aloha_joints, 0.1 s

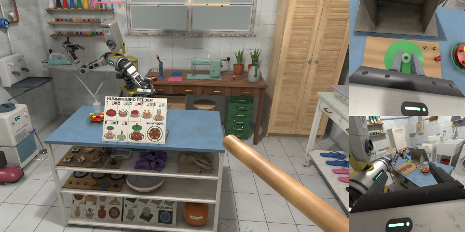R joints 60 26 3 98 -53 97 -25, 367 -153 446, -22 97 -7, 97 23 6, 110. L joints -29 32 88 110 -127 90 -11, 154 682 138, 52 45 -73, 65 -76 -1, 25. Torso joints 365. Base. Camera 952 2350 880, -50 -76 -42, -84 55 0
[-0.515, 0.555, 1.534, 1.928, -2.211, 1.564, -0.199, 0.22, 1.039, 0.451, 0.049, 1.719, -0.933, 1.697, -0.438, 1.00, 0.365, 0.000, 0.000, 0.000]

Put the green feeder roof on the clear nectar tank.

[-0.496, 0.626, 1.470, 2.018, -2.202, 1.630, -0.078, 0.00, 1.038, 0.451, 0.049, 1.719, -0.933, 1.697, -0.438, 1.00, 0.365, 0.000, 0.000, 0.000]
